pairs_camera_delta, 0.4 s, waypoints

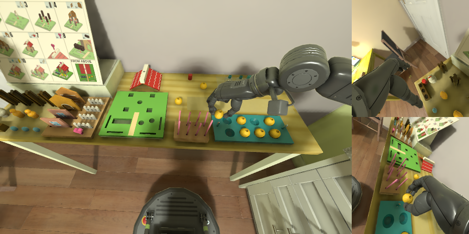R 149 -16 430, 0 57 82, -87 -40 28, 25, tips 15 25 124, 24 65 125, 6 66 124, -10 41 61, -21 40 56. L -712 -61 385, 0 57 82, 99 9 -6, 96, tips 15 12 123, 21 -106 124, 4 -106 125, -13 -107 122, -28 -104 102. Base. Camera 1236, 0 -57 -82

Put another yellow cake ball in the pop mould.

R: position x=+53 y=+48 z=+6 rotation rx=+0.0 ry=+4.5 rz=+5.5 grip=-15 thumb thumb_x=+1 thumb_y=+4 thumb_z=-1 index index_x=-1 index_y=-3 index_z=+0 middle middle_x=+0 middle_y=-1 middle_z=+0 ring ring_x=+0 ring_y=-1 ring_z=+1 little little_x=+0 little_y=+0 little_z=+0 | L: position x=+0 y=+0 z=+0 | base forward=+0 left=+0 turn_left=+0.0
